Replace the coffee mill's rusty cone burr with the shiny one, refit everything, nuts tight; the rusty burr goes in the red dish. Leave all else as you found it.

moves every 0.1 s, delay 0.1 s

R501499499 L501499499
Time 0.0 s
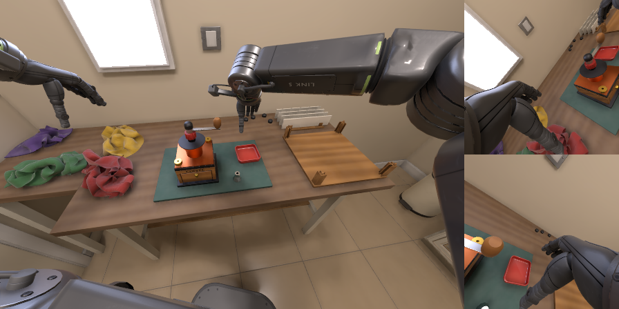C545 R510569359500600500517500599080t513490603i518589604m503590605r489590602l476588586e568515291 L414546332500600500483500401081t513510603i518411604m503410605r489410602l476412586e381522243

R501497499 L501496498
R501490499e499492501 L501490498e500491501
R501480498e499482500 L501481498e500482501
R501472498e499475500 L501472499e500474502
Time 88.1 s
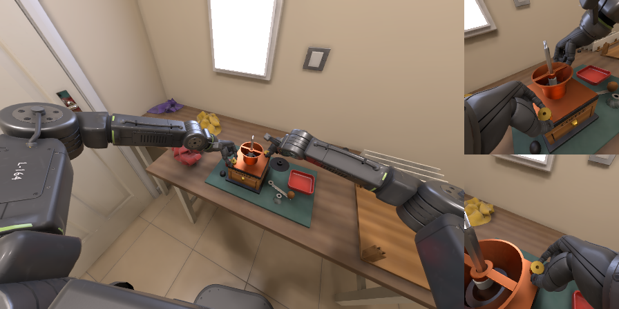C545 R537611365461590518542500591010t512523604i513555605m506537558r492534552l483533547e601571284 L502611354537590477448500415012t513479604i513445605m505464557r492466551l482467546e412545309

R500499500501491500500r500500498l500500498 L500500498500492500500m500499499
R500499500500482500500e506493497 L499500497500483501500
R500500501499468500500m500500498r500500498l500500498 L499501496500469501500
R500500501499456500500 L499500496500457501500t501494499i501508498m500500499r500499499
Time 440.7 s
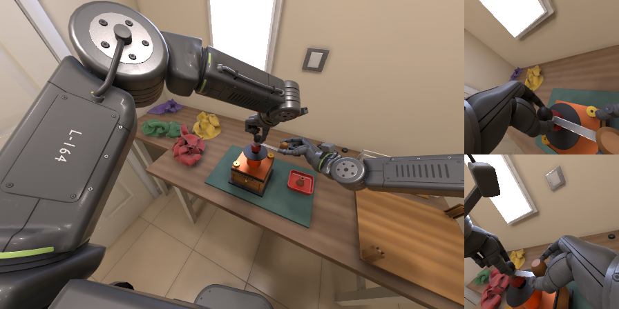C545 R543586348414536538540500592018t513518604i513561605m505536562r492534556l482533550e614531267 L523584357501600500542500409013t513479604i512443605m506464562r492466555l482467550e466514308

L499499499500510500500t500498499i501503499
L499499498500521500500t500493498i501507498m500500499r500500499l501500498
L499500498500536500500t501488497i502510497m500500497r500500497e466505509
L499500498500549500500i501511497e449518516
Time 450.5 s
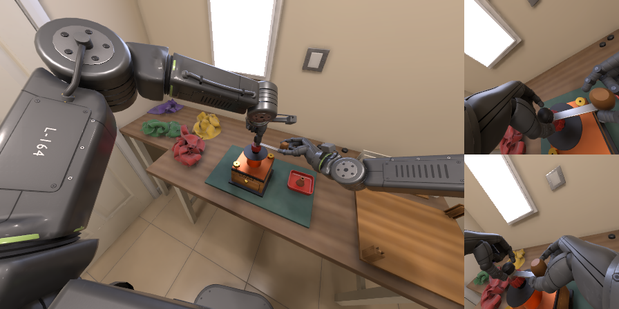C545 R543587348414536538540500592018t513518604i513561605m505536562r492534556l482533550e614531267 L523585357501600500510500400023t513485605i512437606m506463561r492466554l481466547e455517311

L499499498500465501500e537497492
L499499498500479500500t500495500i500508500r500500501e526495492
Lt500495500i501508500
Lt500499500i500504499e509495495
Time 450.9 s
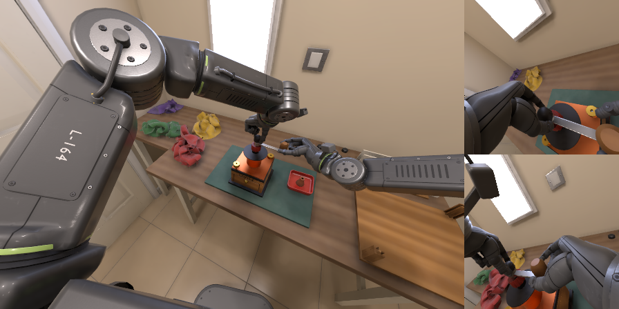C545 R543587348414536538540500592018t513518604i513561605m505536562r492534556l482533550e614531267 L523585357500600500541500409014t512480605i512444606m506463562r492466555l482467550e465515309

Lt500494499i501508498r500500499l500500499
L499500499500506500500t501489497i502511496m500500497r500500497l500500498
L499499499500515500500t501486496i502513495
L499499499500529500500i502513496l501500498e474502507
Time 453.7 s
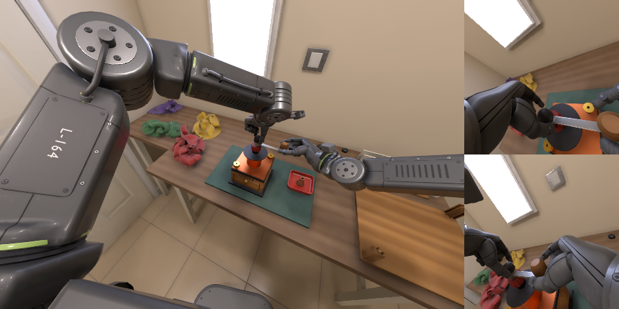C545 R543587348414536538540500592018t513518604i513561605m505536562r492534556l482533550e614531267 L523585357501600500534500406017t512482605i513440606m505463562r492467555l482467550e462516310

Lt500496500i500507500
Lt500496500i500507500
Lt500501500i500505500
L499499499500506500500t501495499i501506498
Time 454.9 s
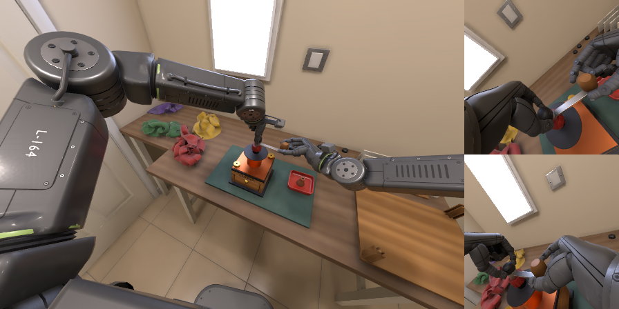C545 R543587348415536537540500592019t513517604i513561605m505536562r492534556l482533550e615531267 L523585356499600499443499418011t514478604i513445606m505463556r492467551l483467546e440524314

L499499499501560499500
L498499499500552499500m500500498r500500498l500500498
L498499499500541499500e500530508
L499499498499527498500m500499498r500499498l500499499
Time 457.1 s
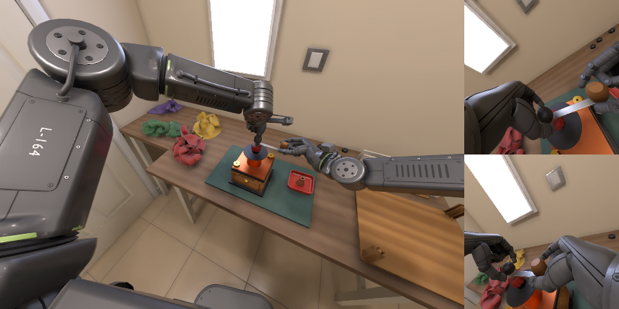C545 R543586348414536538540500592017t513518604i513561605m505536562r492534556l482533550e614531267 L523585357501600499501499400023t513485604i513437606m505463561r491466554l482467548e453518311

L499499499501457501500t500495500i500506499
L499499498501472501500m500500501e533495492
L499500498500485501500t500496500i500504500
L499499499500494500500t500496500i500503500
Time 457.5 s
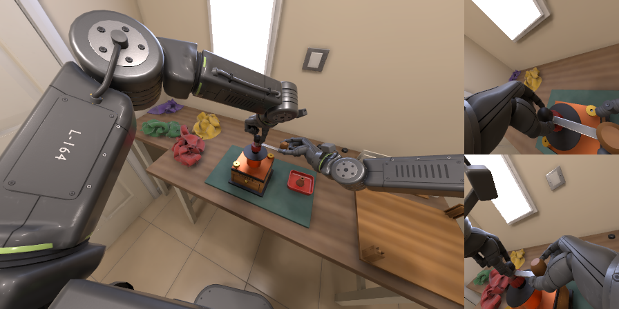C545 R543587348414536538540500592017t513518604i513561605m505536562r492534556l482533550e614531267 L523585357500600500540500408016t513481604i513442605m505463562r492466555l482467550e464516309

L498499499t500501500i500503500
L498499499500502500500i500504500
L499499499500510500500t500497500i500501500
L499499498500521500500t500491499i500505499m500500498r500500498l500500498
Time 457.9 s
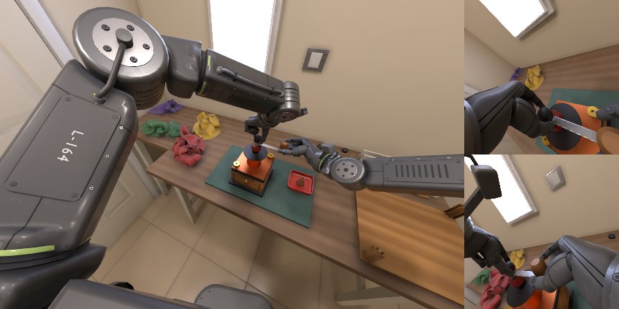C545 R543587348414536538540500592017t513518604i513561605m505536562r492534556l482533550e614531267 L523585357500600500539500408015t513482605i513445605m505463562r492466555l482467550e464516309

L499500498500536500500t500492499i500503499m500500497
L499500498500549500500i501506499r500500497l500500498e452513512
L498500498500559500500t499494498i501507498m500500497l500500498
L498499498500564499500t499493498i501508498r500500498l500500498
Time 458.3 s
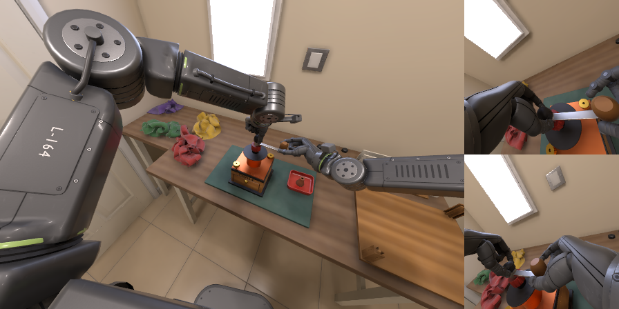C545 R543587348414536537540500592018t513518604i513561605m505536562r492534556l482533550e614531267 L523585357499600500489499401012t514478604i513444605m505463559r492466553l482467548e451518312

L498499498500566499500t499492498i501509497m500500497r500500498l500500498
L498499498500566499500t499490498i502510497r500500498l500500498
L498499499500563499500t499489498i502511497m500500497r500500498
Rt499500500 L498499499501557498500t499488497i502512497r500500498l501499498
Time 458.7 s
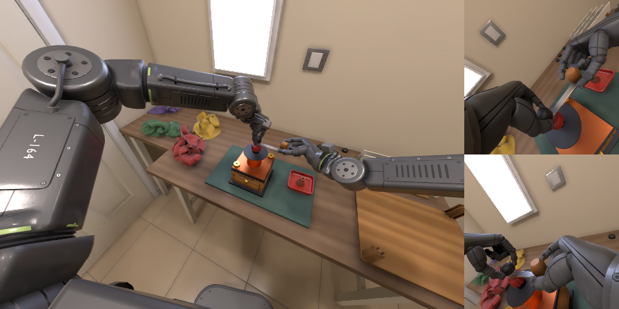C545 R543586348415536538540500592018t513518604i513561605m505536562r492534556l482533550e615531267 L523585356498600499422498437012t514478604i513445605m505463556r492467550l482467545e436529315

L498499499500546498500m500500498r500499498e493534508
L499499499500534498500t499491498i501509498l500500499
L499499499500519499500t500497499i501503499m500500501r500500501l500500501
L500499499500506499500t500501500i500500499l500501501
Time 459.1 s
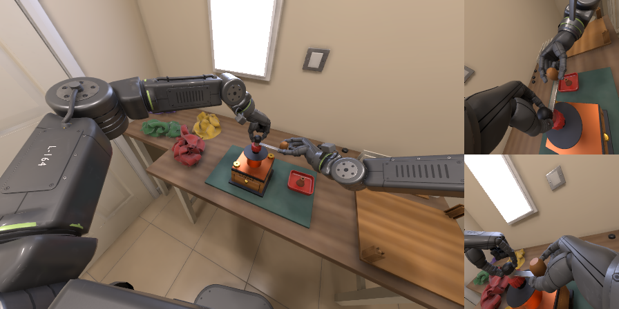C545 R543587348415536538540500592018t512518605i513561605m505536562r492534556l482533550e615531267 L523585356500600500403500477012t514478604i513444605m505463554r492466549l482466544e434538317

L499499499500492500500t500502500i500499500
L499500499500480500500t500502500i500499500
L500500499500463500500t500503500i500498500
L500499499500448500500t500505500i500495500m500500501r500500501l500500501e513459490
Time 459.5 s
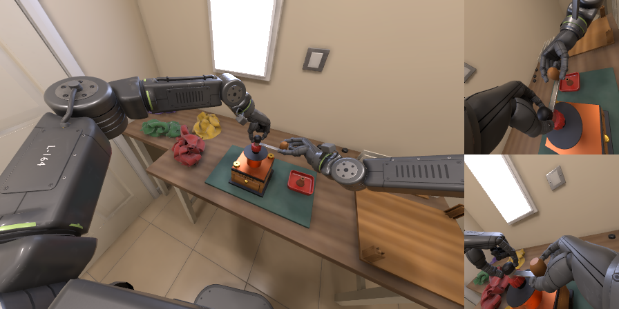C545 R543587348415536537540500592018t512518605i513561605m505536562r492534556l482533550e615531267 L523585356500600500409500459015t514481604i513442605m505463555r492467550l482467545e434534316

L501499499500438500500t499504500i500495500m500500504r500500502
L500498500500433500500m500500505l500500501e538459489
L500498501501431499500m500500505r500500502l500500501
L500498501502431500500i500499500r500500502l500500501e555479492
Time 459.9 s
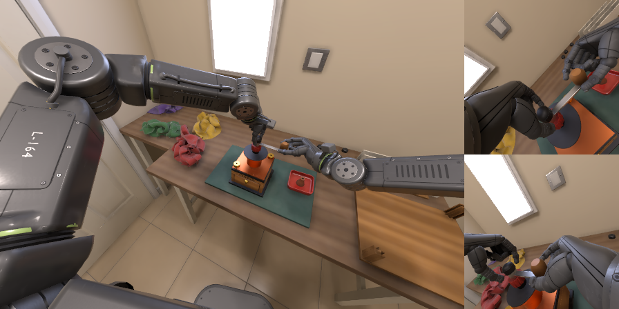C545 R543587348414536538540500592018t512518605i513561605m505536562r492534556l482533550e615531267 L523585357500600498462498407021t513484604i513437605m505463560r492467552l482467546e444520313

L499499501502435500500m500500502l500500501
L499499500501443501500t500497500i500502500r500500503l501500503e554494492
L499499499501458501500t500495500i500504500
L499499498500472501500i500504500e532495491
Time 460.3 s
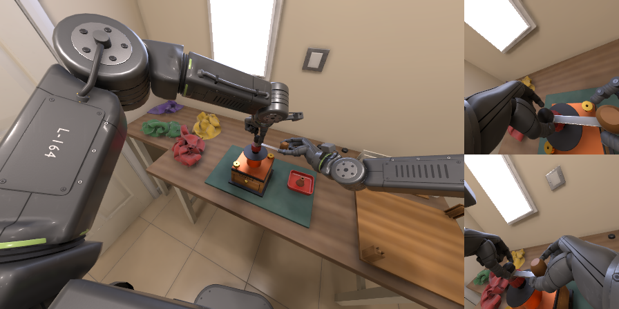C545 R543587348414536538540500592018t512518605i513561605m505536562r492534556l482533550e614531267 L523585357500600500529500404019t513482604i513439605m505463562r492467555l482467549e461517310

L499499498500485500500t500495500i500504500l500500501
Lt500501500i500504500
L499499499500499500500i500504500
L498499499500502500500i500505500
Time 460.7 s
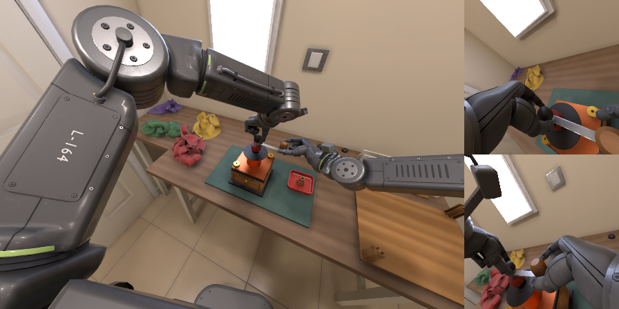C545 R543586348414536538540500592018t512518605i513561605m505536562r492534556l482533550e614531267 L523585357500600500542500409015t513481605i513443605m505463562r492467556l482467550e465515308

L499500499500510500500i500505500
L499499499500521500500i500505500
L499500498500536500500t500495499i500503499
L499500498500549500500t500490498i501507497m500500498r500500498l500500498e452514513
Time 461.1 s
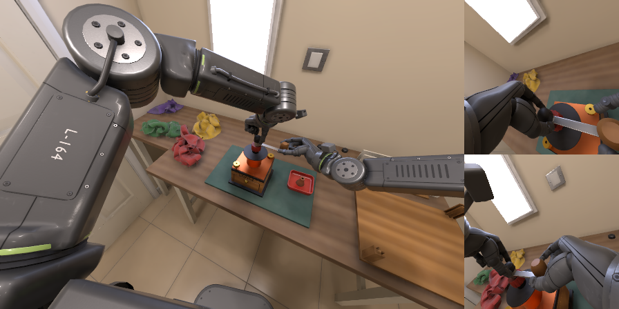C545 R543586348414536537540500592018t512518605i513561605m505536562r492534556l482533550e614531267 L523585357500600500521500402014t513482604i513446606m505463562r492467556l482467550e460515309

L499500497500559500500t501487497i502511496m500500497
L498499498500564499500t500489498r500500497
L498499498500566499500i502512497m500500497l501500498
L498499498500565499500r500500498
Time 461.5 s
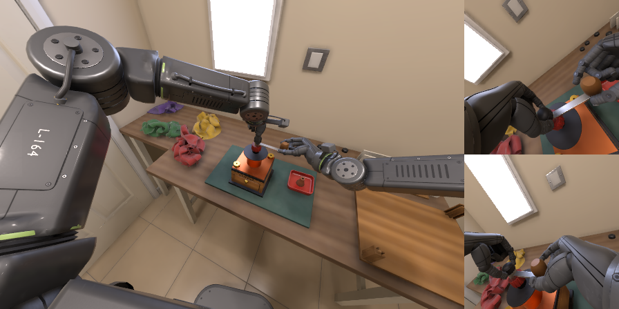C545 R543586348414536537540500592018t512518605i513561605m505536562r492534556l482533550e615531267 L523585356499600499451499413012t514479604i513446605m506463559r492467553l482467548e442522313

L498499499501562499500m500500497r500500498l501500498
L498499499501557498500i502512496r500500498l500500498
Rt501500500 L498499499500546498500
L498499499500534498500m500500498r500500498l500500498e501526507
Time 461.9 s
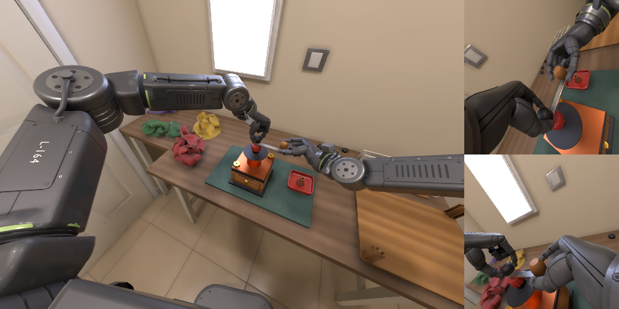C545 R543586348415536538540500592018t512518605i513561605m505536562r492534556l482533550e615531267 L523585356499600500407500463012t514479604i513446605m506463556r492467551l483467545e434535316

L499499499500520499500
L499499498500510500500
Lm500500498r500499499l500499499
hold
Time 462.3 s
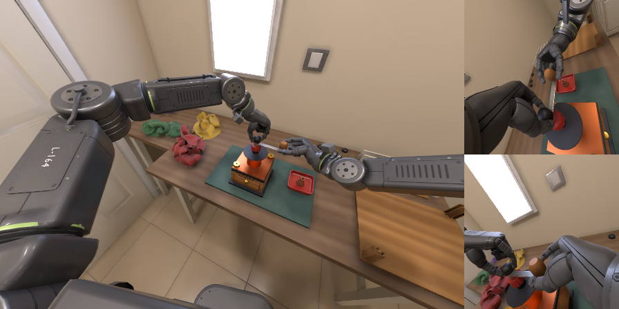C545 R543587348415536538540500592018t513518605i513561605m505536562r492534556l482533550e614531267 L523585356500600500402500480012t514479604i513446605m506463554r492467549l482467544e435539317

Rt499501500 L499499499
Lm500499499r499499499l500499499
Lt500495499i501506498
L499499499500498500500t500499500i500500501m500500501r500501500l500501500
L499499499500493500500t500501500i500499500m500501501r501501501l500501501
L499499499500485500500t500502500i500499500
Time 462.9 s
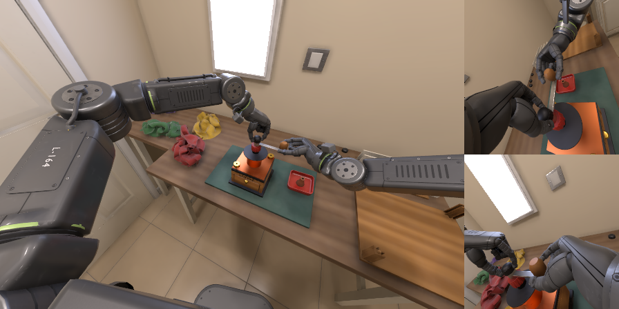C545 R543587348415536538540500592018t512518605i513561605m505536562r492534556l482533550e615531267 L523585356500600500403500478014t514480605i513445606m506463553r492466548l482466543e435538317

L500500499500471500500t500503500i500499499
L500500499500455500500t500503500i500498500e507463491
L500499499500442500500t500504500i500493500m500500503r500500502l500500501
L500498499500435499500t499502500m500500505r499500504l500501503
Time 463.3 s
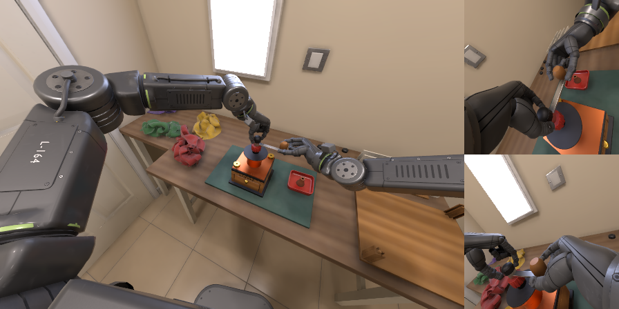C545 R543587348415536537540500592018t512518605i513561605m505536562r492534556l482533550e615531267 L523585356499600499422499437018t514483604i513442606m506463554r493467549l482466544e436528314

L501498500501431499500m500500505e543465490
L500498501501430500500m500500505l501502503
L500499502502433500500m500500504r500500502l501500503e556484492
L499499501501439500500
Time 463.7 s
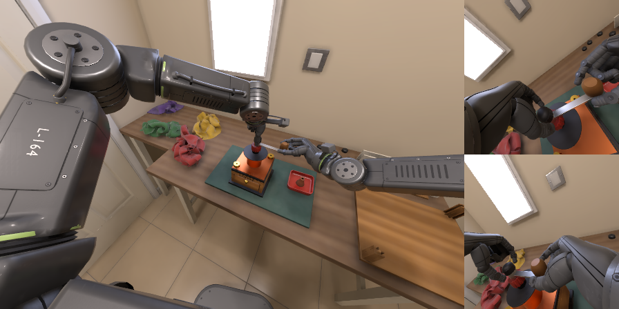C545 R543587348414536538540500592018t512518605i513561605m505536562r492534556l482533550e614531267 L523585357501600499492499400022t513484604i513437605m506463561r492467553l482468548e451518312

L499499499501450501500t500495500i500505500r500500503l500499502e547497493
L499499498500465501500e537496492
L499499498500479501500t500495500i500506500
Lt500496500i500506500
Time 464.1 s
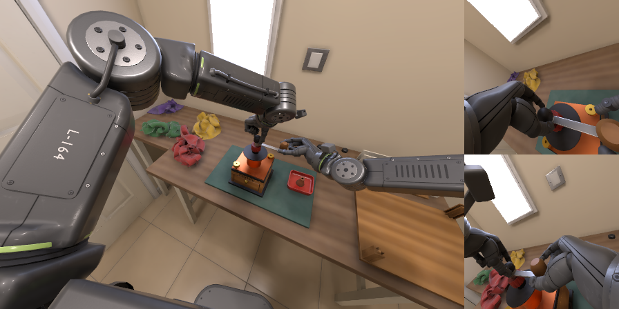C545 R543587348414536538540500592018t512518605i513561605m505536562r492534556l482533550e614531267 L523585357500600500539500408015t513480605i513442606m506463562r492467556l482467550e464516309

Lt500501500i500506500
Lt500499500i500502500
L499500499500506500500t500494499i500505499r500500499
L499500498500515500500t501488497i501508497m500500498r500500498l500500498e490497500
